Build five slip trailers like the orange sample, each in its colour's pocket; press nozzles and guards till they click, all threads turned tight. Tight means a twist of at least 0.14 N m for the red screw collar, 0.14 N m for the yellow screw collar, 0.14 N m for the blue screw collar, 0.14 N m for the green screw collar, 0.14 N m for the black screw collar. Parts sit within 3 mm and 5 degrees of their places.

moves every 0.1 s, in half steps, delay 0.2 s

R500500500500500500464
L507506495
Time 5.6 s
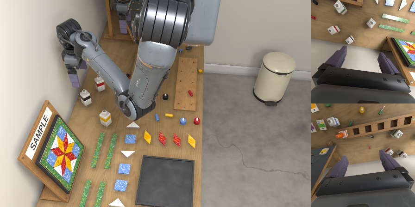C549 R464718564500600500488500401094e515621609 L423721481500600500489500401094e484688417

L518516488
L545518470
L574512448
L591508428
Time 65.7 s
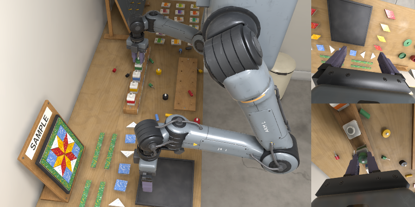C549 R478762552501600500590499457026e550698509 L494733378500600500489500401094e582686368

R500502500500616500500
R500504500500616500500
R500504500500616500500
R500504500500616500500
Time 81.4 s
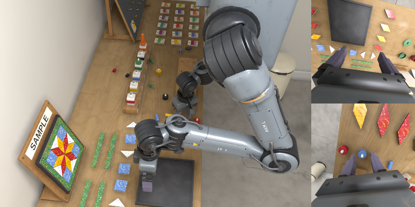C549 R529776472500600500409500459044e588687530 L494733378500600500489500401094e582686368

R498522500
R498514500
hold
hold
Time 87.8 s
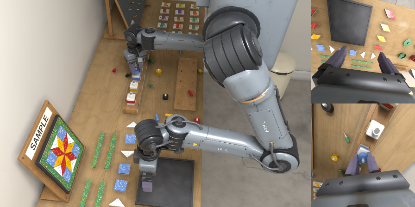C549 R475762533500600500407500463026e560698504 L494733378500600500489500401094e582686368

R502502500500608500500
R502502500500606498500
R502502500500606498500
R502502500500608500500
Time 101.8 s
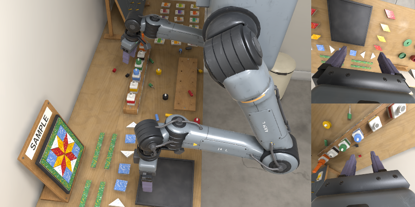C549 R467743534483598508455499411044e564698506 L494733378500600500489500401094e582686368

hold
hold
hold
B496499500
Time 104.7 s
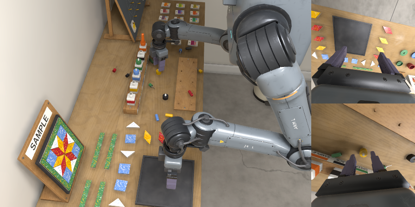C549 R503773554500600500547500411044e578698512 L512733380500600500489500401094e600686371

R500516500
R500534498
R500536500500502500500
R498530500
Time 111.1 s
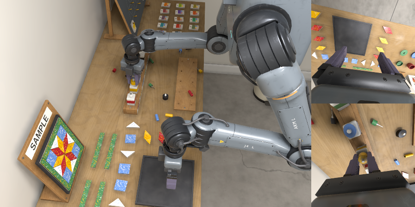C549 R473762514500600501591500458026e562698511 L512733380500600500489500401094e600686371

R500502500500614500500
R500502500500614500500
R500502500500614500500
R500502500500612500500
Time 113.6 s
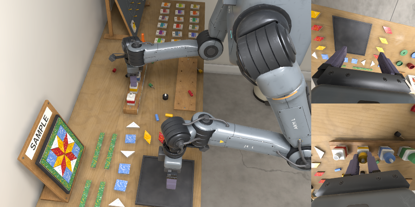C549 R473762514499600499492501600026e551695498 L512733380500600500489500401094e600686371

hold
hold
R498500499500474500500
R498500499500426500500
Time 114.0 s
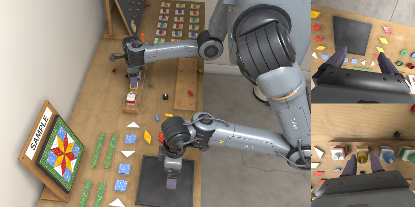C549 R473763515500600500491500600039e551695498 L512733380500600500489500401094e600686371

R500500500500396500500
R502500501500388500500
R500500500500386500500
R500498498498386500500
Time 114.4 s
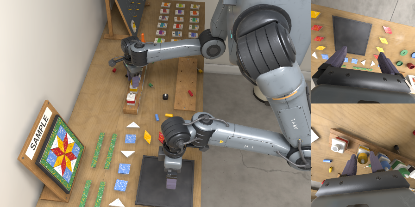C549 R473763514500600500446500584039e554696502 L512733380500600500489500401094e600686371

R500498500498388500500
R500500500500388500500
R500500500500388500500
R500500500498388500500
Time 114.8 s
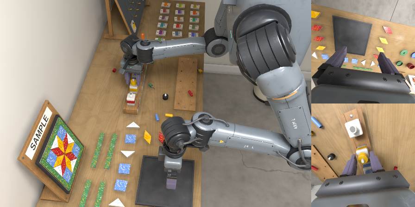C549 R473762514501600500401501512039e560697506 L512733380500600500489500401094e600686371

R500500500498388500500
R500500500500388500500
R500500500500386500500
R500500500498386500500
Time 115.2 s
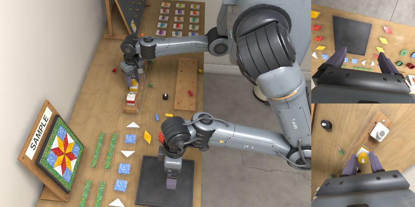C549 R473762514501600500428500431039e562698508 L512733380500600500489500401094e600686371

R500500498498388500500
R500500498500388500500
R500500500500386500500
R500500502500386500500
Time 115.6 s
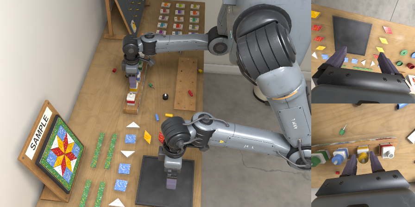C549 R473762514500600500507500400039e563698509 L512733380500600500489500401094e600686371

R500500502500388500500
R500500500500388500500
R500500498500386500500e474496519
R500498500500388500500
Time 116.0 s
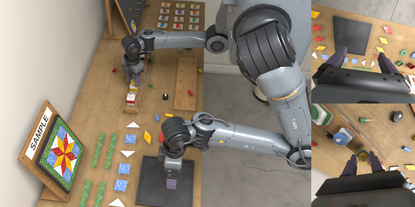C549 R473762514500600501581501442039e560697512 L512733380500600500489500401094e600686371

R500498502500388498500
R500500500500388498500
R498500500500386500500e481492523
R500500500500386500500
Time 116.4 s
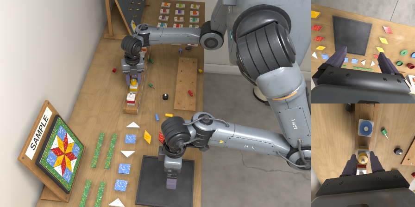C549 R473762514499600501597500526039e555696517 L512733380500600500489500401094e600686371

R501502498500388498500
R499500502500388498500
R499498502498388500500e476478555
R500500500498388500500
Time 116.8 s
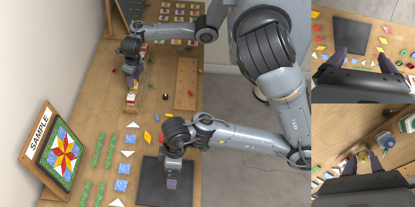C549 R473762514499600501542500591039e549694525 L512733380500600500489500401094e600686371

R500500498500386500500e480476544
R498500500500386500500
R500500500500396498500
R500500500500410500500e476472539
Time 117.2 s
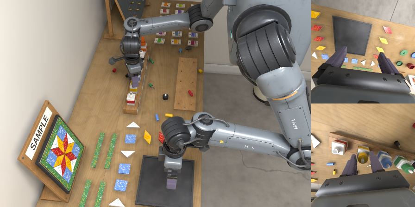C549 R473762514499600500456500590039e544688537 L512733380500600500489500401094e600686371

R500500498498436500500e480474536
R502500501500472500500
R500498500500494500500
hold
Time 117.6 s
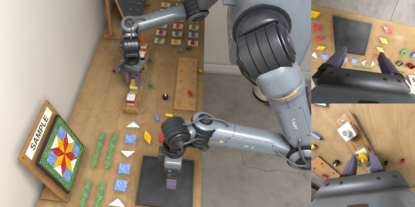C549 R473762514500600500409500543039e539682545 L512733380500600500489500401094e600686371

hold
R500500500500502500460
hold
hold
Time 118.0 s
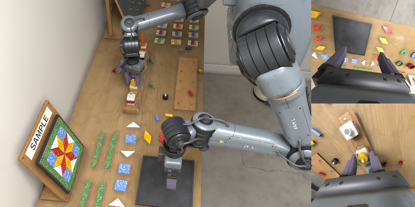C549 R473762514500600500408500540039e539682546 L512733380500600500489500401094e600686371

hold
hold
hold
R500500500500526500500e498494507
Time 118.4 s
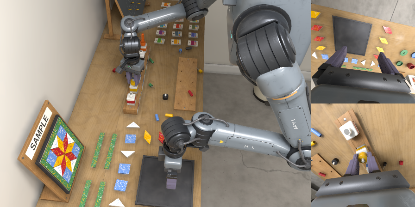C549 R473762514500600500409500541026e539682546 L512733380500600500489500401094e600686371

R500500500500572500500
R500500500500604500500
R502502500500612500500
R500502500500614500500
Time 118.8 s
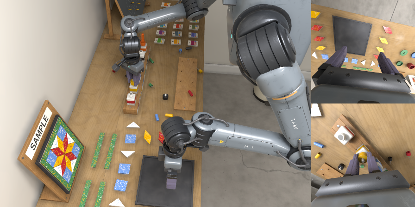C549 R473762514500600499429501571026e539682546 L512733380500600500489500401094e600686371

R502500500500614500500e520526464
R501500498500614500500
R500502498500614500500e524528447
R500502498500614500500e528530436
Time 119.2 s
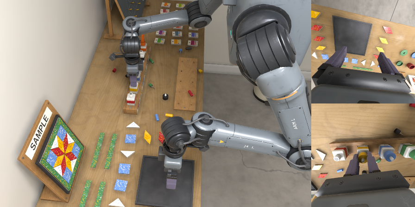C549 R473762514500600500510500600026e543687539 L512733380500600500489500401094e600686371

R497500497500612502500e541534414
R499500496500612502500e549532412
R501500498500614500500
R500500498500614500500
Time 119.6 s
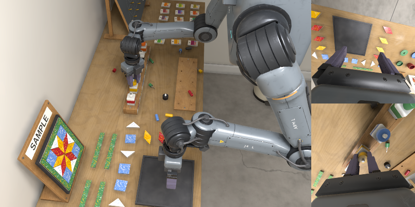C549 R473762514500600500583500556026e549694524 L512733380500600500489500401094e600686371

R498502499500614500500
R498500499500612500500
R498500499500614502500
R498500499500614502500
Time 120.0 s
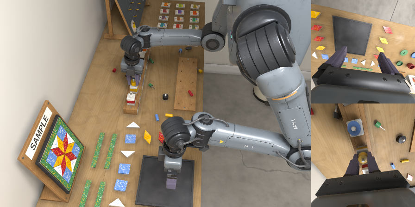C549 R473762514500600500596500472026e557697514 L512733380500600500489500401094e600686371

R498500499500612500500
R498500499500612500500
R498500499500612500500
R498500500500614502500
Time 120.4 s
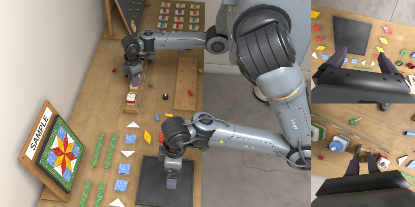C549 R473763514501600500539500408026e561698511 L512733380500600500489500401094e600686371

R498500500500614502500
R498500500500612500500
R498500500500612500500
R498500500500614500500
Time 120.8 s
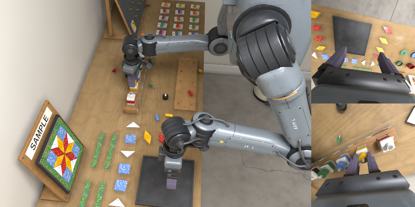C549 R473763514501600500454500411026e563698509 L512733380500600500489500401094e600686371

R498500500500612500500
R499500502500612500500
R500500502500612502500
R500500502502614501500
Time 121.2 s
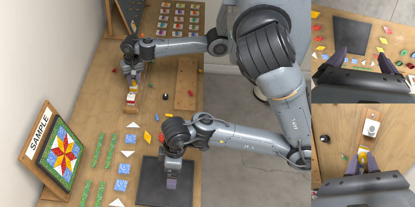C549 R473763514501600499402501479026e561698507 L512733380500600500489500401094e600686371

R500502500502614500500
R500500500500612500500
R500500500500612500500
R500500500500606500500e479494482
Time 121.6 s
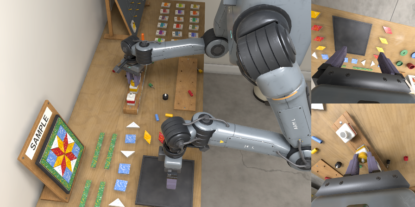C549 R473763514500600499421500562026e558697505 L512733380500600500489500401094e600686371

R500500500500592500500
R500500500500566500500
hold
R502500501500510500500
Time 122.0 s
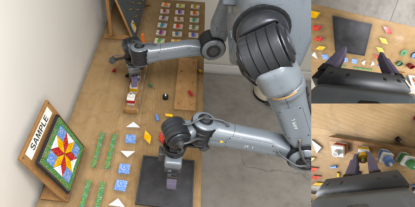C549 R473763514499600500483500599027e553696500 L512733380500600500489500401094e600686371

hold
hold
R502500501500504498517
hold
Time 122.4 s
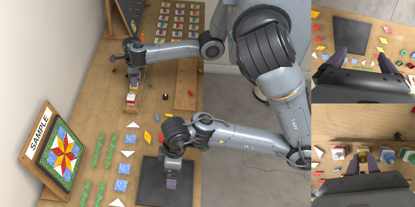C549 R473763514499600500490500599026e552696499 L512733380500600500489500401094e600686371

hold
R502500501500502500500
hold
hold
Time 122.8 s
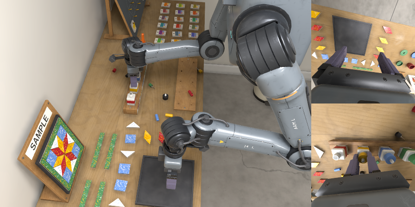C549 R473763514499600500490500600032e552696499 L512733380500600500489500401094e600686371

R498494499500492500500
R498480499500476500500
R500464502500452500500
R500448502500426500500
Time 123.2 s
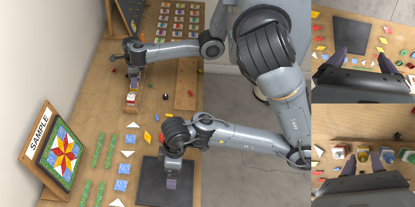C549 R473762514499600500486500599043e552696500 L512733380500600500489500401094e600686371

R506446501500410500500
R514454499500402500500
R535466493500400498500
R561478489500400498500
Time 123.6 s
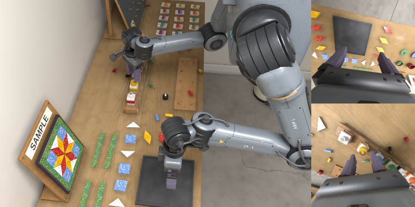C549 R474751514499600500433499574043e556697514 L512733380500600500489500401094e600686371

R585490487500400500500
R600498486498402500500
R602502487500402500500
R596504487500400500500
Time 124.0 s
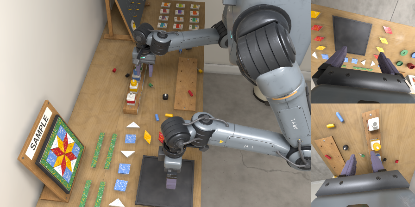C549 R490747512500600500400500505043e572697521 L512733380500600500489500401094e600686371

R576514490500400498500
R550530492500402498500
R526550496500402500500
R510570498500400500500
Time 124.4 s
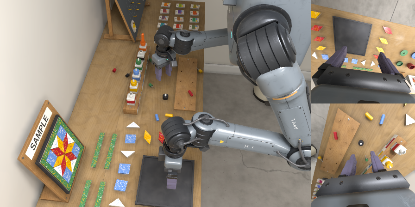C549 R508749510500600500425500434043e595695518 L512733380500600500489500401094e600686371

R502580500500410500500
R498580500500426500500
R500564500500444500500
R500542500500466502500
